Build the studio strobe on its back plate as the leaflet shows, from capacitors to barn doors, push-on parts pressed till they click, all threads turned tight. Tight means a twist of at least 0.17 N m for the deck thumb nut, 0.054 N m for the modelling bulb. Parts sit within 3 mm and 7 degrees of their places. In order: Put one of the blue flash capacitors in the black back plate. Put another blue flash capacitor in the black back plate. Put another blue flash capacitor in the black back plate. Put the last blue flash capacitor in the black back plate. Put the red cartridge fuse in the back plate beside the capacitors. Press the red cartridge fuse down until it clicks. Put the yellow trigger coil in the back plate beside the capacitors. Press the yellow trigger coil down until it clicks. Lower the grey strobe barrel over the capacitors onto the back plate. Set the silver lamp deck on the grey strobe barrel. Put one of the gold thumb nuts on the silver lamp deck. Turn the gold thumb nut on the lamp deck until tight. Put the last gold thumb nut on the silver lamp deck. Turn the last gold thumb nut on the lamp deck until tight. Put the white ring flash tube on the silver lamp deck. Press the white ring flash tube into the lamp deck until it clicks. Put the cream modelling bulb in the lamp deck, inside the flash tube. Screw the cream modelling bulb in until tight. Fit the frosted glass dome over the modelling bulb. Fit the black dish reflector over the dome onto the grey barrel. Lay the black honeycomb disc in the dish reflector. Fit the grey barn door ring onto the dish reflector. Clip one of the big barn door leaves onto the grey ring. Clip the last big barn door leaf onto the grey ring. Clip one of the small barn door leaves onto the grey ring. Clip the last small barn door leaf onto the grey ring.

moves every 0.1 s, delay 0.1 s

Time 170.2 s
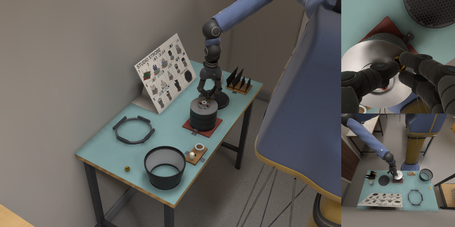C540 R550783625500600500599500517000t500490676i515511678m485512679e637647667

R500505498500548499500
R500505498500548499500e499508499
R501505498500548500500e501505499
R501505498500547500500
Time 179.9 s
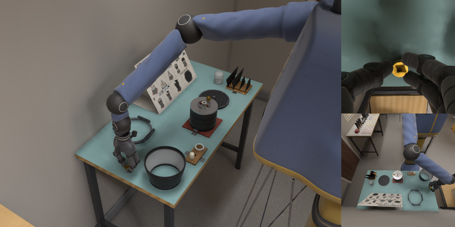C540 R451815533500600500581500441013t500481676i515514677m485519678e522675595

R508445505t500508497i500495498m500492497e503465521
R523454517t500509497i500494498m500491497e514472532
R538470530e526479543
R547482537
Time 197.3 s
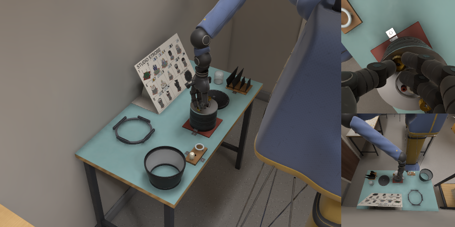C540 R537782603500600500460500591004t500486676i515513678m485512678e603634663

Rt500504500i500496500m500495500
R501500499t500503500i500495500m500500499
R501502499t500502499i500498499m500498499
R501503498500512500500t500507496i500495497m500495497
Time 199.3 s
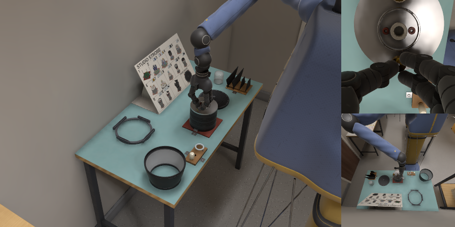C540 R537783603499600500577501437000t500490676i515511678m485511678e612647665

R501503500500547499500
R501503499500546500500
R502503499500547500500
R502503499500547499500e504508500
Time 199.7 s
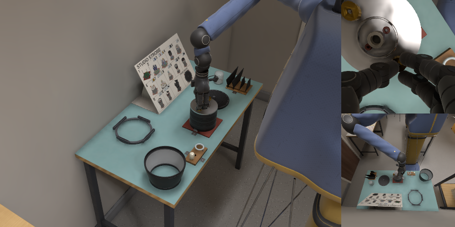C540 R537783604499600500517500401000t500490676i515511678m485511678e614650665

R501503499500546499500
R501503499500546499500
R502503499500547500500e504507499
R502503499501546500500
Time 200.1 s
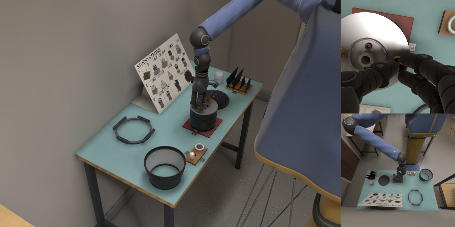C540 R537783604500600500449500414000t500490676i515511678m485511678e615653664

R501503499500547500500
R501503499500547500500
R501503499500546499500e503506500
R501503499500546499500
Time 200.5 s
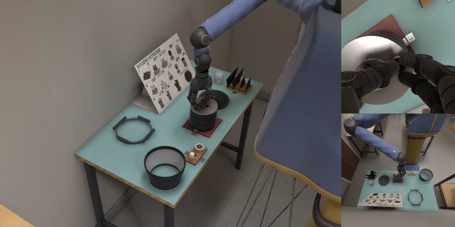C540 R537783604500600500408500460000t500490676i515511678m485511678e616655664

R501503499500546500500
R501503499500547500500e506509499
R501503499500547500500
R501503499501547500500e503507499
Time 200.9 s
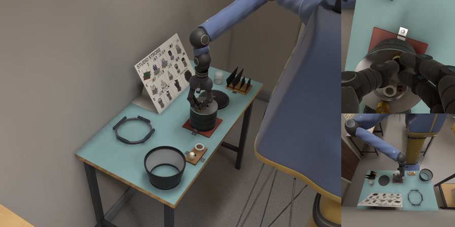C540 R537783603500600500408501538000t500490676i515511678m485511678e617658664

R501503499501539500500
R501503499500521500500
hold
hold
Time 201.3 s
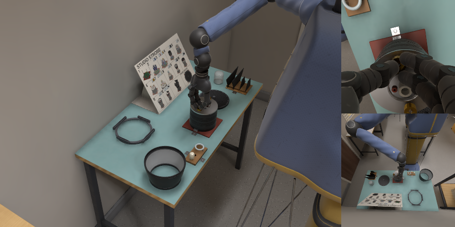C540 R537783603500600500433501574000t500490676i515511678m485511678e618659664

R501500500
R501497500501497500500t500507496i500493497m500493497
R501497499501480500500t500500499i500499499m500499499
R501497499500462500500t500494500i500504500m500505500e500494501
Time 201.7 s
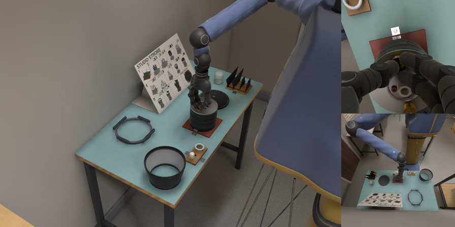C540 R537783603500600500432500573000t500490676i515511678m485511678e618659664

R501497499500455500500t500492501i500505500m500506500
R501497499500454500500i500505500e499493501
R500499499500453500500i500503500
R499499499500453500500t500499500
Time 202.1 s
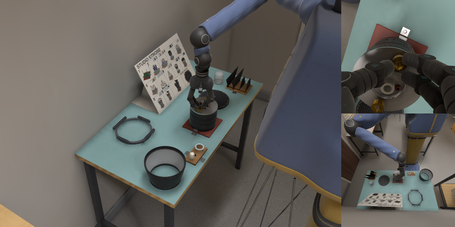C540 R537782604500600500400500509011t500483677i515516678m485516678e617657664

R500499499500454500500e499493501
R500499499500454500500
R500499498500454500500
R501499498500454500500e500495501
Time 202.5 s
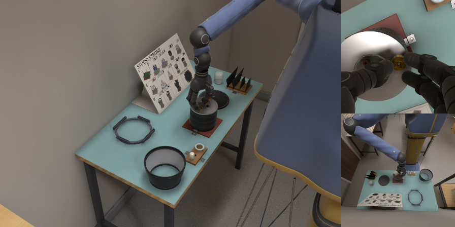C540 R537782604500600500414500449012t500482677i515517678m485516678e616654664

R501498499500453500500
R500498499500454500500
R500499498500454500500e498495500
R500499498500453500500
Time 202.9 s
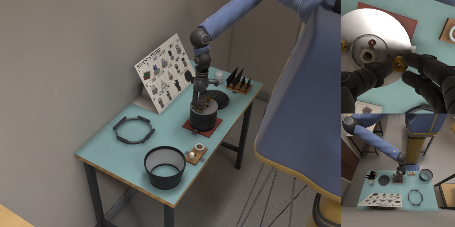C540 R537782604500600500477500403012t500482677i515517678m485516678e615652664

R500499499500453500500e499493501
R500499499500454500500
R499498499500454501500
R501499498500454500500e500494501
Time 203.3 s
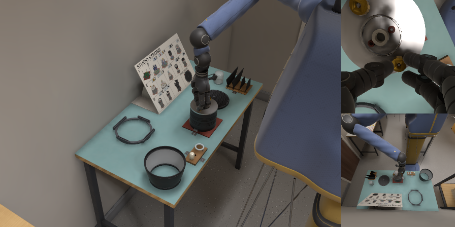C540 R537782604500600500547500412012t500482677i515517678m485516678e613649664

R501499498500454500500
R499498499500454500500e498492501
R500499499500454500500
R500498498500453501500
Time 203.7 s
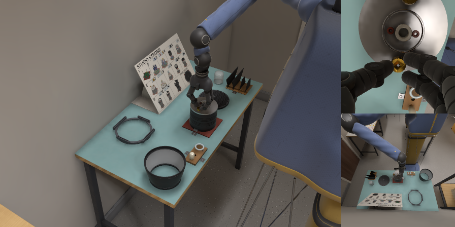C540 R537782604500600500593500465012t500482677i515517678m485516678e611646664

R501498498500453501500e499492500
R501499498500453500500
R500499498500454500500
R500498498500454500500
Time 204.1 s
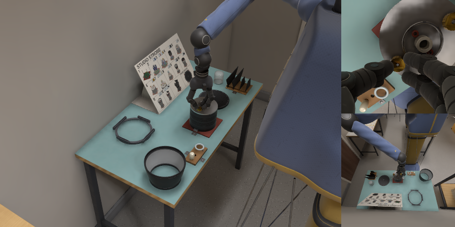C540 R537783603500600500594500535012t500482677i515517678m485516678e609643664

R500498499500454500500e497492500
R501499499500454500500
R501499498500453500500
R501499498500454500500e497493500
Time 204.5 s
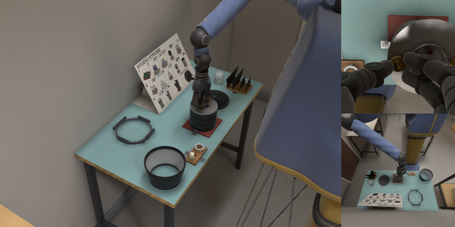C540 R537782604500600500548500588012t500482677i515517678m485516678e607640664

R500498499500453500500
R500498498500453500500
R500499498500454500500e495492500
R501499499500463500500e493488499
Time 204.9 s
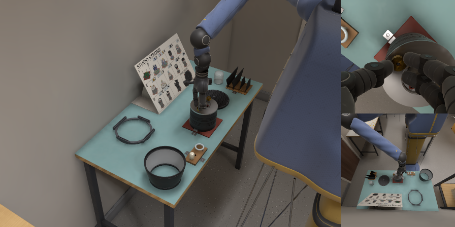C540 R537782603500600500477500597012t500482677i515517678m485516678e605637664

R501498499500482500500
R500498499500496500500
hold
R500499499500500500500
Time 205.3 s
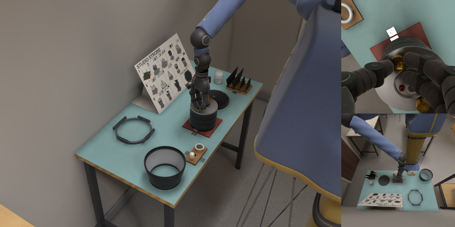C540 R537783604500600500454500589012t500482677i515517678m485516678e603633663

hold
R500498498
hold
Rt500504500i500497500m500496500
Rt500505500i500495500m500495500
Rt500505500i500495500m500495500
Rt500505500i500495500m500494500
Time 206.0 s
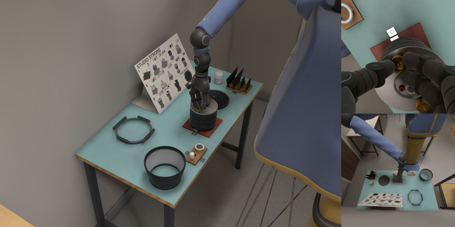C540 R537782604500600500454500589007t500485677i515515678m485514678e602633663

Rt500505500i500495500m500495500
Ri500495500m500495500
Rt500502499i500498499m500498499
R501501498t500506496i500495497m500496497e499500500
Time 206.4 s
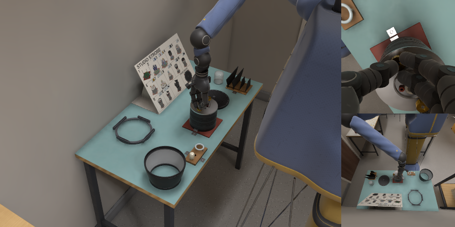C540 R537782604500600500454500589000t500489677i515511679m485509679e603633663

R501504498500502500500t500509495i500493496m500493496e498498499
R501503498500518500500t500511495i500491496m500492496e501503501
R500503498500537500500m500491496
R501503498500547500500e508512502
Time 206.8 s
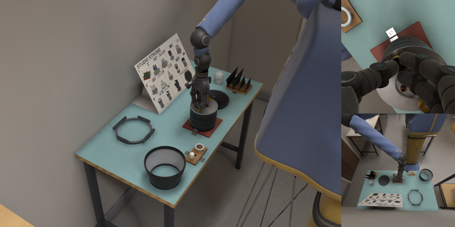C540 R537783603500600500464500593000t500489676i515511678m485510678e602632663

R500503499500548500500
R500503499500548500500
R500503499501549500500
R500503499501549500500e505510501
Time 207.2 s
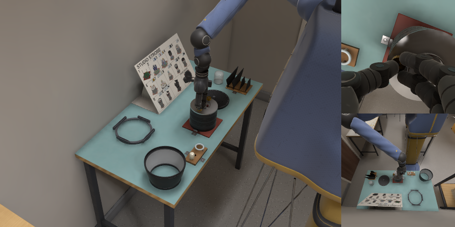C540 R537783603500600499535501594000t500490676i515511678m485510678e605637664

R500503499500548500500
R500503499500549500500
R501503499501549500500e506511501
R501503500501548500500
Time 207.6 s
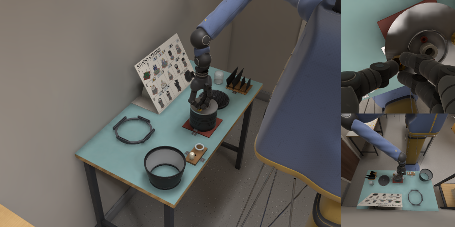C540 R537783603500600499589500545000t500490676i515511678m485510678e608641664

R501503500500548499500
R501503500500549499500e505508501
R501503500500549500500
R501503500501547500500
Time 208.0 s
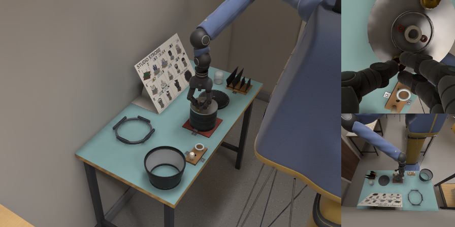C540 R537783603500600500596500473000t500490676i515511678m485510678e609644664

R502503500500547499500e506511500
R501503500500547499500
R502503500500547500500e505509499
R502503499500546500500
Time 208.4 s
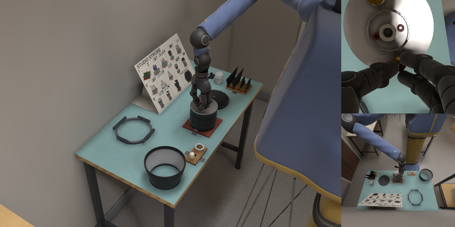C540 R536783603500600500554500416000t500490676i515511678m485510678e611647664

R502503499500546499500
R502503499500546499500e504508500
R502503499500546500500
R502503499500546500500
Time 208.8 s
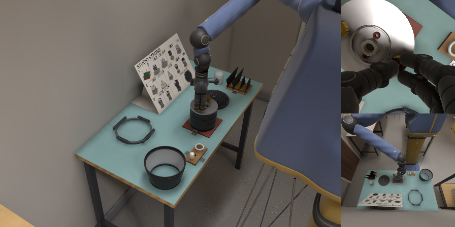C540 R537783604500600500495500400000t500490676i515511678m485510678e613650664

R502503499500546499500e504507500
R502503499500546499500
R502503499500547500500
R502503499500547500500e507508500
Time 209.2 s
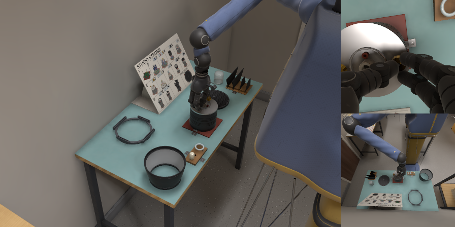C540 R537783604500600500425500434000t500490676i515511678m485510678e614653664

R502503499500547500500
R501503498500546500500
R501503498500546500500e505507500
R501503498500547500500
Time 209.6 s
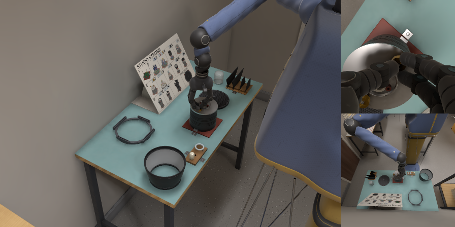C540 R537783604500600500400500498000t500490676i515511678m485510678e616656664

R501503498500546500500
R501503499500544500500e505508499
R501503499500529500500
hold
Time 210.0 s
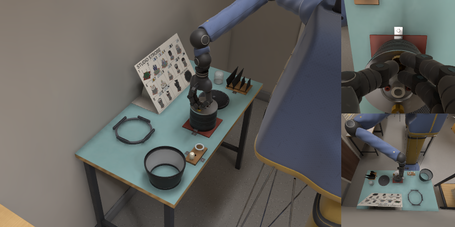C540 R537783603500600500422500563000t500490676i515511678m485510678e617658664

hold
hold
R501499499t500509496i500491497m500492497
R501497499500497500500t500503498i500496498m500497498
R501496499500480500500t500496500i500502499m500504500
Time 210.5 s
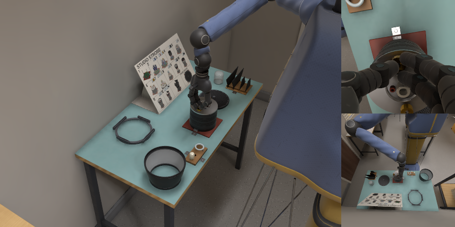C540 R537783603500600500428500570000t500490676i515511678m485510678e618658664

R501496499500462500500t500492501i500505500m500506500e499495500
R501497498501454500500t500491501i500505500m500508501e498493501
R500498498500453500500t500495500i500504500m500505500
R500499499500453500500t500498500m500502500e499493501
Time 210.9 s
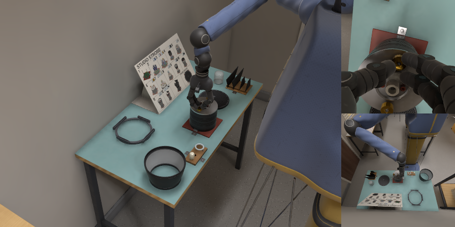C540 R537782603500600500404500528009t500483677i515515678m485515678e617656664

R500500499500453500500
R500499499500453500500
R500499499500453500500e500495501
R500498499500453500500
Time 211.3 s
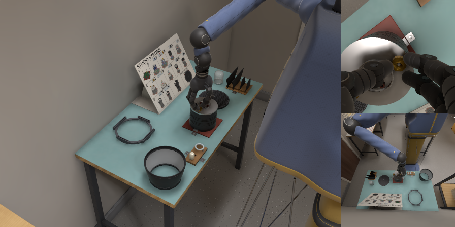C540 R537782604500600500410500457013t500481677i515517678m485517678e616654664

R500498498500453500500t500501500i500499500e499494501
R500499498500454500500
R500499499500453500500e498495500
R500499499500453500500
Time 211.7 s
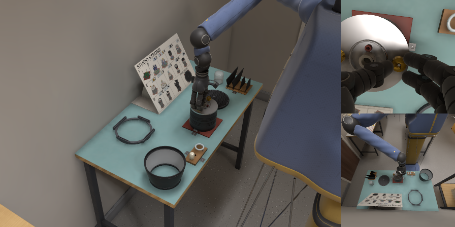C540 R537782604500600500461500408012t500482677i515517678m485517678e614651664

R500499499500453500500e499494501
R500498499500454500500
R500498498500453501500e498492500
R501499498500453501500
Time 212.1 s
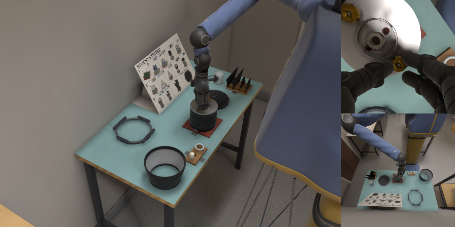C540 R537783604500600500523500403012t500482677i515516678m485517678e612649664

R500498499500453500500
R500499498500453500500e497494500
R500499498500453500500
R501499498501453500500
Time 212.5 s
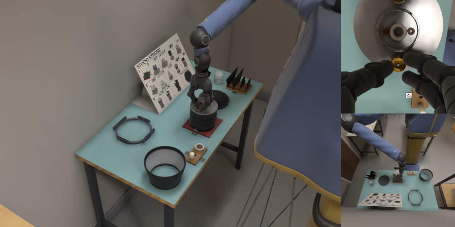C540 R537783604500600500587500451012t500482677i515516678m485517678e611645664

R500498498500453500500e497493500
R500499498500453500500
R500499499500453501500e499492500
R501498499500453500500
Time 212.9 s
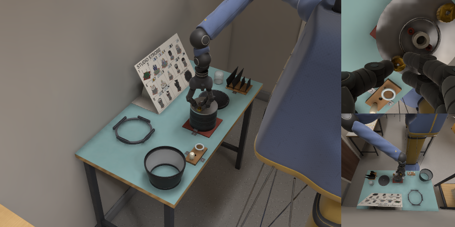C540 R537783603500600500598500521012t500482677i515516678m485517678e608642664

R501498498500453500500
R501499498500453500500e498494500
R500499499500453500500
R500498498500453500500
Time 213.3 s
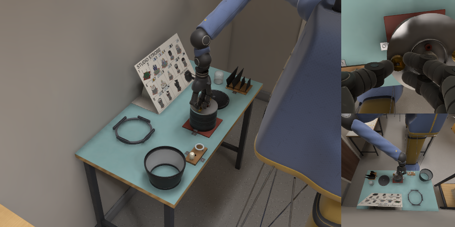C540 R537783603500600500559500581012t500482677i515516678m485517678e606639664

R501499498500453500500e496492499
R500498499500453500500
R500498499500454500500
R501499498500470500500
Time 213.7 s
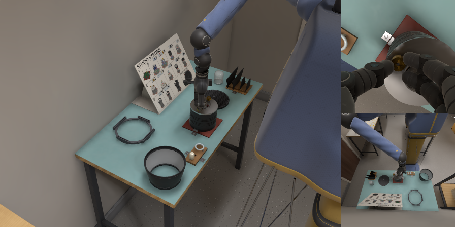C540 R537783603500600500490500599012t500482677i515516678m485517678e603635663

R501499499500489500500e499497501
hold
hold
Rt500502500i500498500m500498500
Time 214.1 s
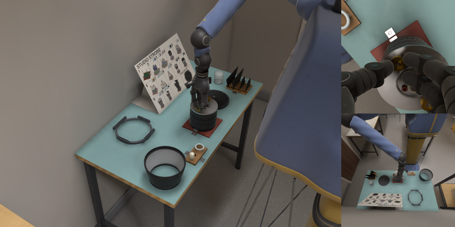C540 R537783604500600500463500593012t500482677i515516678m485517678e602633663

Rt500505500i500495500m500495500
hold
Rt500505500i500495500m500495500
Rt500505500i500495500m500495500
Rt500505500i500495500m500495500
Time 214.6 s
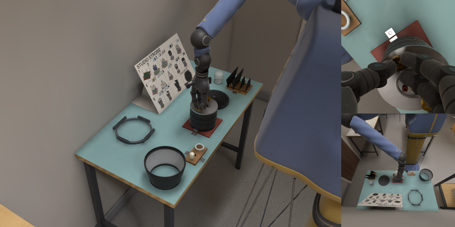C540 R537783604500600500463500593003t500487677i515512678m485512678e602633663

Rt500501500i500499500m500499500
Rt500503498i500497498m500498499
Rt500506496i500494496m500496497
Rt500507496m500495497
hold
R501500498
R501502498500501500500
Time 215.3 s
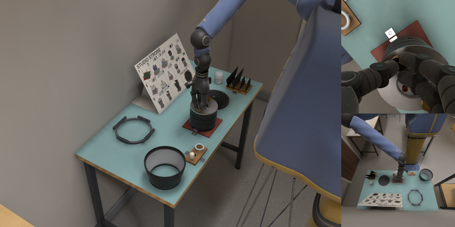C540 R537783603500600500463500593000t500489676i515511678m485510678e602633663

R501503498500516500500t500508496i500492497m500494497
R500503498500535500500t500509496i500491497m500493497
R500503499500545500500t500510496i500490497m500492497e506511501
R500503499500547500500i500490496
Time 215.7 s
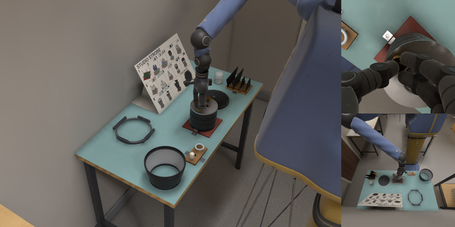C540 R537783603500600500489500599000t500490676i515512678m485511677e604636663

R500503499500547500500
R501503499500547500500
R501503499500547500500e507510501
R501503499500548500500
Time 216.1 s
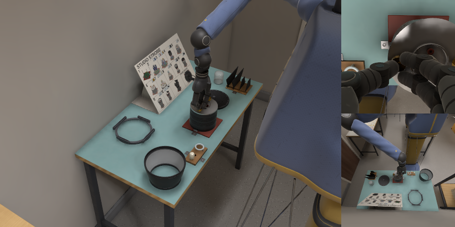C540 R537783603500600500564501577000t500490676i515511678m485510677e607640664

R500503499500548499500
R501503499500548499500e504510500
R501503499501547500500
R501503499501547500500
